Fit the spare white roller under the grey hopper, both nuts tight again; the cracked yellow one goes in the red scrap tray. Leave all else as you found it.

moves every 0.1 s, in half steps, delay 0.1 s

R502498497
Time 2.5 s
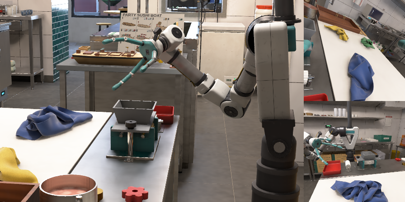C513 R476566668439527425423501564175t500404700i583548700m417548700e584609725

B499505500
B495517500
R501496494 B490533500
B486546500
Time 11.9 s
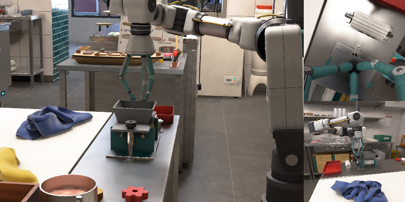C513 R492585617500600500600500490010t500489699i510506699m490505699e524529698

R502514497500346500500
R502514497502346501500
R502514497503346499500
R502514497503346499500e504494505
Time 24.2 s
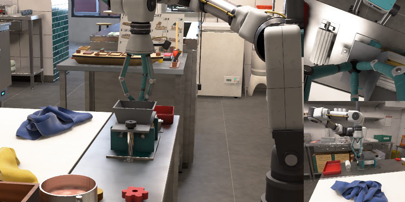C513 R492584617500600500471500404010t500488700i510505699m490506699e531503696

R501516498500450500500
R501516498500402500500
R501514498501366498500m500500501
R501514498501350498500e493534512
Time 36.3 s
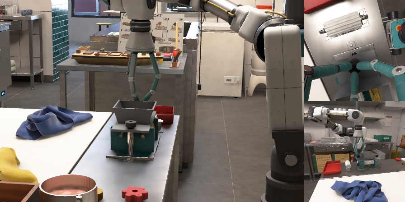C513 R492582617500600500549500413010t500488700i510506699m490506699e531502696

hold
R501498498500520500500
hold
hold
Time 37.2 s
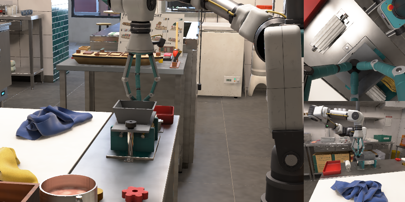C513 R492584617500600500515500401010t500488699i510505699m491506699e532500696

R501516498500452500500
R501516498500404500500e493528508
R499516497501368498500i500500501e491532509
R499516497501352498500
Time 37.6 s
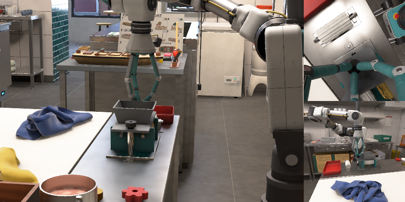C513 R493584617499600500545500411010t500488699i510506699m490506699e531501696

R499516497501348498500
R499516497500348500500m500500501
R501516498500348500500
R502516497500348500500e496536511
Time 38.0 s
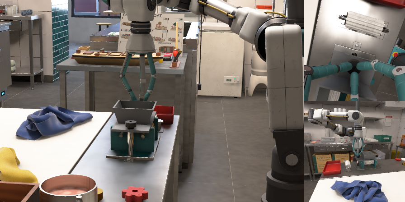C513 R492584617500600500597500476010t500489699i510506699m490506699e530506697

R502516497500348500500t500500501e497530510
R500516496500348500500
R502516497501346498500i500500502m499500502
R502516497501346498500
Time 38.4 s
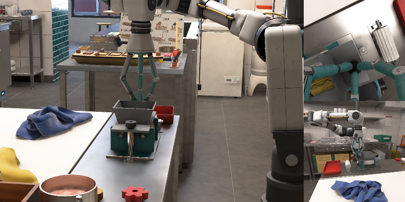C513 R492584617499600500581501559010t500489699i510506699m491506699e529510698

R502518497501346498500
R502518497500348500500e498530508
R502518497500348500500i500499501
R502518497500348500500t500499501m499501501
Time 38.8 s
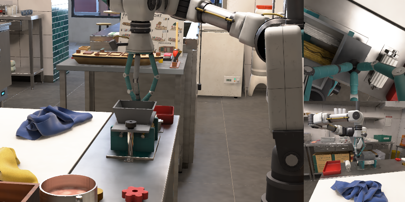C513 R492583617500600500507500600009t500490700i509507700m490505700e527515698

R501518498501346498500t500498501i502497501
R501518498501354498500
R503518499501396498500i503496501m499503501
R503518499500442500500
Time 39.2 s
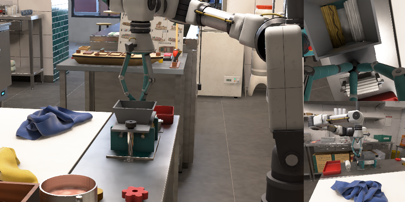C513 R492583617500600500430500571009t500490700i508508699m490504699e526518698

Ri504495501
Rt500497500m500504501
Rt500497501
Rt500497501i505494501
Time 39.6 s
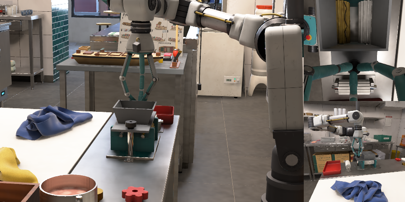C513 R492584617499600499419500559009t500489699i508507699m490504699e526520698

Rt500497501m499505502
R502510497m499506502
R502498497i505494501e503490499
R502490497i505494501e503490499
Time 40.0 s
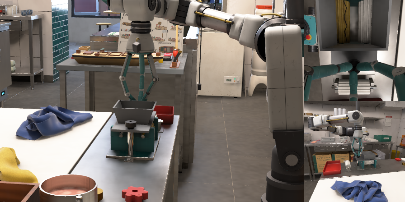C513 R492584617499600499419500559009t500489699i509506699m491504699e526520699

Ri505496501m498506502
Rt500495500i505505500m493506501
Rt500491500i507510500m490503499
Rt500489499i508511499m489502498
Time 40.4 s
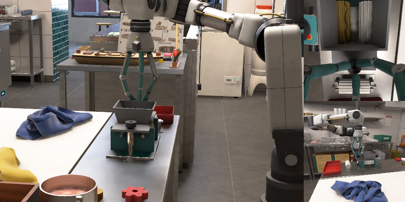C513 R492583617500600500419500559022t500483700i516504700m486512701e526518698

hold
hold
Rt500499500
R501504498
R501510498
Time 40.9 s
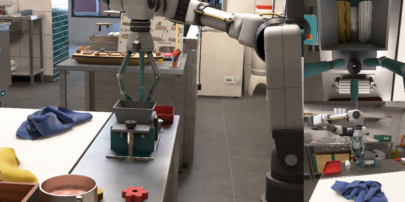C513 R492582617500600500419500559040t500474699i523513699m477513699e526518698

R501518498
R501522498
R502520497
hold
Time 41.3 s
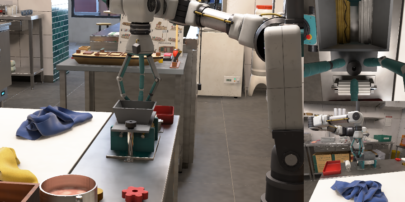C513 R492585617500600499419500559040t500474699i523513699m477513699e526520698

R504504497
hold
Rt500505500i496498500m504498500
Rt500510500i491495500m509495500
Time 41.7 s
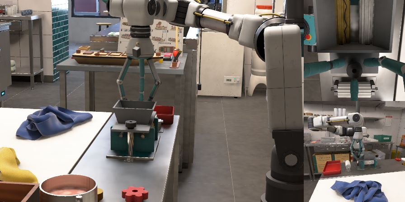C513 R492587617500600499419500559040t500474699i523513699m477513699e526521699

Rt500502499i496498499m504498499
Rt500508498i489494497m511494497
Rt500513496i483490494m517490494
Rt500516496i480488493m520489493
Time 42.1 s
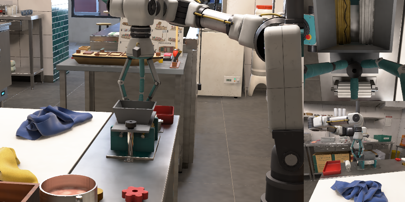C513 R492587617500600499419500559027t500480698i517510699m483510699e526521699

R501494498
R501488498
R501478498
R502470497
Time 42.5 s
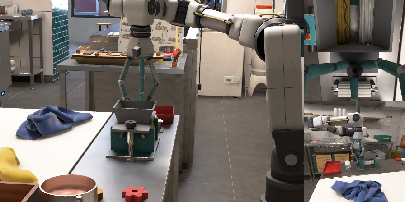C513 R492586617500600499419500559024t500482698i516509699m484509699e526520699

R502464497
R500466496
R499472497
R501482498
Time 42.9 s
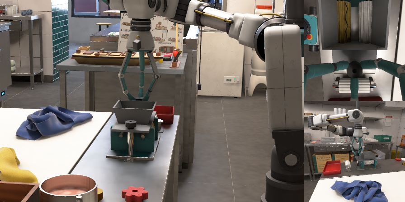C513 R492581617500600499419500559024t500482698i516509699m484509699e527518698

hold
hold
R502498497i480489492
hold
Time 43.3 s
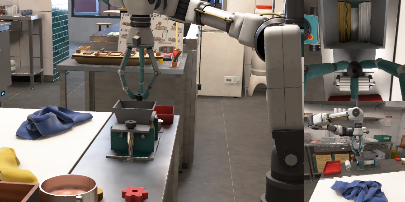C513 R492579617500600499419500559024t500482698i516509699m484509699e527517698

R502496497502502501500
R501484498502514501500
R499468497500530500500
R495444497500556500500
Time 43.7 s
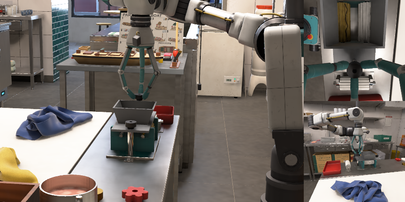C513 R492579617500600500420500561024t500482698i516510699m484509699e527517698

R488424498500582500500
R471412498500608500500e508438482
R454414500500624500500e506434476
R427436500500632500500
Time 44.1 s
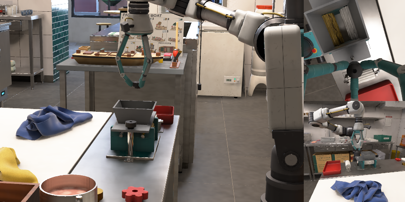C513 R490568617500600500451500587024t500482698i516510699m484509699e527510696

R408464501500636500500
R405506502500636500500
R414542503502636501500
R437574502502636501500e482512483
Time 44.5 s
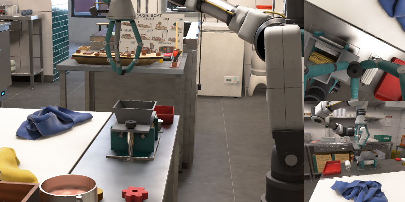C513 R477560617501600500527500596024t500482698i516510699m484509699e525503690

R456596501501636503500
R473612499501636503500
R484624500501636503500
R492630498499634502500
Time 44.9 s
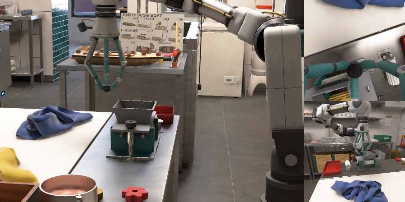C513 R467575618500600500587500549024t500482698i516510699m484509699e522506687

R497632496499626502500m520490493
R501620498499602502500
R503604499500570500500e490536501
R504578497500538500500e491532500
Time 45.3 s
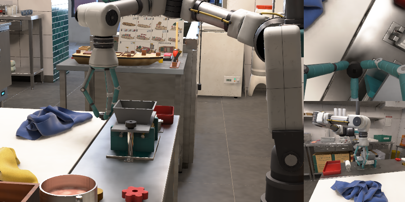C513 R466597618500600500598500478024t500482698i516510699m484510699e520513688

R502552497t500510497i485492495m515492495e494520499
R502528497t500503499i495497499m505497499e496516500
Rt500499500i501500500m499500500
Rt500499500i501500500m499501500
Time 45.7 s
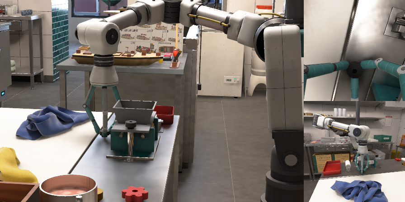C513 R466608618500600500593500462025t500482698i516510699m484510699e518517687

Rt500498500i501501500m499501500
R501500498t500498500i502501500m498501500
Rt500495500i504502500m497502500
Ri504502500m496502500
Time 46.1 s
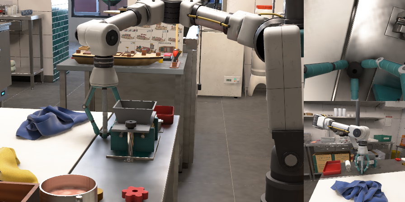C513 R466609618500600500593500463030t500479699i519511699m481511699e518517687

Rt500496501
hold
Ri501500500m499500500
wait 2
R501482498
R501462498500502500500
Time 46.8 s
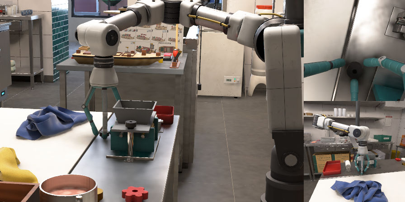C513 R466609618500600500593500463039t500474700i523513699m478513699e518517687

R504432497501506503500
R504408497499514506500t500503500i498499500m502499500
R506386497494526515500t500508500i493496500m507496500
R509372496488536525500t500512500i490494500m510494500
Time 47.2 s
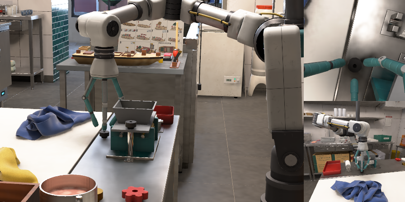C513 R466600618499600500592501460038t500475700i522513699m478513699e520513688

R516366488482544536500t500511500i490494500m510494500
R523366479478550540500t500504499i496498499m504498499e574432548
R530376457474554538500t500509497i489494496m510494496
R539388437472556535500t500501500i499500500m501500500
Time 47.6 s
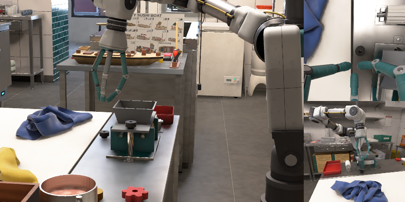C513 R466579616480598493578512439013t500488699i511506699m489506699e530502695

R546412413472556521500t500506499i494496499m507496499
R551436396477556505500t500497502i504502503m497502503
R553464380482552488500
R551484375489548474500e452452393
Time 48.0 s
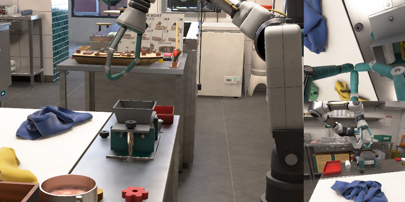C513 R473562604463592488553510416002t500492698i507504698m494504698e535491693

R547502382496544461500i501501500
R540514392502542455500
R535540403505546455500
R532564413505550457500
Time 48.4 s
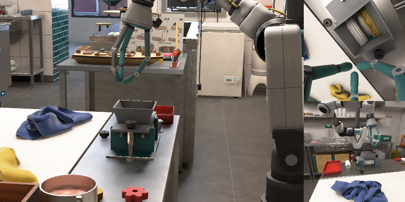C513 R482561585478597493529500404010t500489700i510506700m490506700e526484673

R524586436505548466500
R515596460504538477500
R507586483501524489500
R505566496500512496500
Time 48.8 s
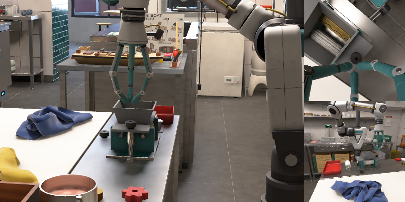C513 R487574573498600500502500400010t500489700i510506700m490506700e517488657

R504536497
R503518499
hold
hold
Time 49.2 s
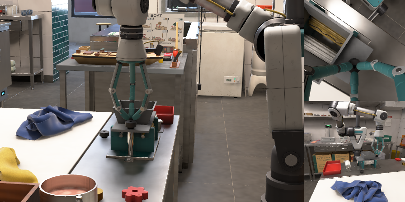C513 R488583573500600500496500400010t500489700i510506700m490506700e514492656

hold
R502508497
R502518497
R501520498
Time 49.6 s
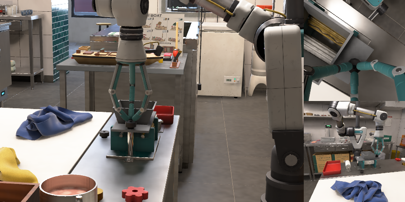C513 R488584573500600500496500400010t500489700i510506700m490506700e514493656

R501516498500492500500
R501516498500452500500
R501516498500404500500t500499500
R501516498502368501500
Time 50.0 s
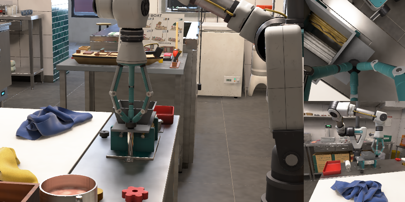C513 R488585573500600500510500400010t500489699i510506699m490505699e514494656

R501516498503352499500
R499516497503348499500m501500500
R499516497503348499500i499500500
R498516499500348500500e487542511
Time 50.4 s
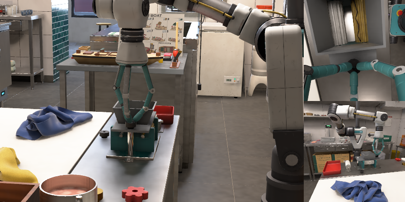C513 R488585573500600500580500440010t500489699i510506699m491505699e511500658

R499514497500348500500
R499514497500346500500
R499514497502346501500
R501514498502348501500
